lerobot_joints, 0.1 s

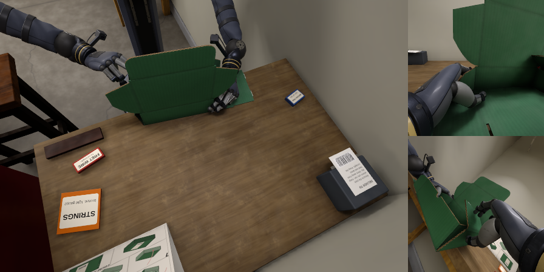R joints 15 57 -78 108 75 41 -47, 402 -130 89, 69 39 -61, 40 51 77, 62, tips 15 8 124, 24 86 125, 6 85 125, -10 40 66, -21 39 60. L joints -1 8 -9 75 111 -32 -66, 517 79 18, 31 -78 -55, -88 -1 -48, 30, tips 24 -26 123, 23 -73 125, 6 -70 125, -10 -40 63, -22 -39 57. Torso joints 803. Base. Camera 844 -112 631, -35 19 -92, 39 92 5
{"right_j1.pos": 15.2, "right_j2.pos": 57.4, "right_j3.pos": -78.5, "right_j4.pos": 107.7, "right_j5.pos": 74.8, "right_j6.pos": 40.8, "right_j7.pos": -47.2, "right_grip.pos": 65, "right_thumb_x.pos": 15.2, "right_thumb_y.pos": 8.5, "right_thumb_z.pos": 124.2, "right_index_x.pos": 24.0, "right_index_y.pos": 86.1, "right_index_z.pos": 125.1, "right_middle_x.pos": 6.4, "right_middle_y.pos": 85.3, "right_middle_z.pos": 125.0, "right_ring_x.pos": -9.8, "right_ring_y.pos": 39.9, "right_ring_z.pos": 66.3, "right_little_x.pos": -21.3, "right_little_y.pos": 39.1, "right_little_z.pos": 59.6, "left_j1.pos": -1.2, "left_j2.pos": 8.5, "left_j3.pos": -9.2, "left_j4.pos": 74.8, "left_j5.pos": 110.9, "left_j6.pos": -32.0, "left_j7.pos": -65.9, "left_grip.pos": 32, "left_thumb_x.pos": 23.6, "left_thumb_y.pos": -26.5, "left_thumb_z.pos": 122.8, "left_index_x.pos": 23.3, "left_index_y.pos": -73.5, "left_index_z.pos": 125.2, "left_middle_x.pos": 6.4, "left_middle_y.pos": -70.4, "left_middle_z.pos": 124.7, "left_ring_x.pos": -10.2, "left_ring_y.pos": -39.8, "left_ring_z.pos": 63.0, "left_little_x.pos": -21.5, "left_little_y.pos": -39.0, "left_little_z.pos": 56.8, "t1.pos": 802.8, "forward.pos": 0.0, "left.pos": 0.0, "turn_left.pos": 0.0}

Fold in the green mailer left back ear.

{"right_j1.pos": 21.1, "right_j2.pos": 59.4, "right_j3.pos": -77.9, "right_j4.pos": 110.9, "right_j5.pos": 79.6, "right_j6.pos": 23.0, "right_j7.pos": -51.2, "right_grip.pos": 62, "right_thumb_x.pos": 15.1, "right_thumb_y.pos": 9.1, "right_thumb_z.pos": 124.3, "right_index_x.pos": 23.9, "right_index_y.pos": 84.4, "right_index_z.pos": 125.1, "right_middle_x.pos": 6.4, "right_middle_y.pos": 83.8, "right_middle_z.pos": 124.9, "right_ring_x.pos": -9.9, "right_ring_y.pos": 40.0, "right_ring_z.pos": 66.9, "right_little_x.pos": -21.4, "right_little_y.pos": 39.1, "right_little_z.pos": 60.2, "left_j1.pos": -1.0, "left_j2.pos": 7.9, "left_j3.pos": -8.7, "left_j4.pos": 73.6, "left_j5.pos": 111.1, "left_j6.pos": -32.5, "left_j7.pos": -67.7, "left_grip.pos": 36, "left_thumb_x.pos": 14.9, "left_thumb_y.pos": -21.2, "left_thumb_z.pos": 123.9, "left_index_x.pos": 23.3, "left_index_y.pos": -70.5, "left_index_z.pos": 125.2, "left_middle_x.pos": 6.5, "left_middle_y.pos": -71.4, "left_middle_z.pos": 124.7, "left_ring_x.pos": -10.2, "left_ring_y.pos": -40.8, "left_ring_z.pos": 61.0, "left_little_x.pos": -20.5, "left_little_y.pos": -40.0, "left_little_z.pos": 55.2, "t1.pos": 802.5, "forward.pos": 0.0, "left.pos": 0.0, "turn_left.pos": 0.0}
